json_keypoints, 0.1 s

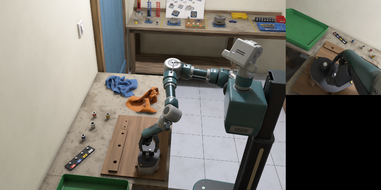R 457 209 103, -3 28 -96, 100 9 -1, 34, tips 16 14 125, 15 82 126, 6 44 68, -10 40 59, -21 40 54. Base. Camera 273 1161 1128, 18 -79 -58, -98 -21 -1
{"arm": {"points": [460.9, 175.5, 218.5, 429.8, 206.8, 103.7, 483.7, 211.5, 103.1], "thumb": [15.6, 14.0, 124.7], "index": [15.4, 82.4, 126.1], "middle": [6.2, 43.9, 67.8], "ring": [-9.7, 39.8, 59.5], "little": [-21.2, 39.8, 54.3]}, "base": [0.0, 0.0, 0.000]}

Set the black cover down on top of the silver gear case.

{"arm": {"points": [449.8, 153.2, 264.8, 416.5, 185.0, 150.5, 471.7, 192.7, 150.1], "thumb": [15.6, 10.0, 124.8], "index": [15.4, 83.4, 126.1], "middle": [6.2, 43.9, 64.8], "ring": [-9.7, 40.9, 57.4], "little": [-21.0, 40.0, 53.1]}}
